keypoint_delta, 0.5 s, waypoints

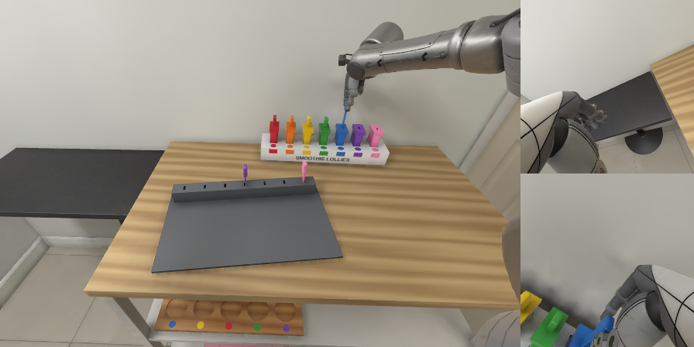R 290 344 784, -3 100 0, 12 0 99, 7, tips 16 33 134, 18 64 136, 7 48 68, -11 47 60. L -493 221 284, 0 100 0, 31 0 -95, 104, tips 9 10 133, 25 -112 135, 7 -113 135, -11 -113 131. Base. Head -18 39. Camera 1349, 0 63 77, 100 0 0

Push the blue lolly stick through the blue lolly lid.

R501558500500500507498500492t504528489i504472488m500500500r500499500 L500500500 B500500500 E501500
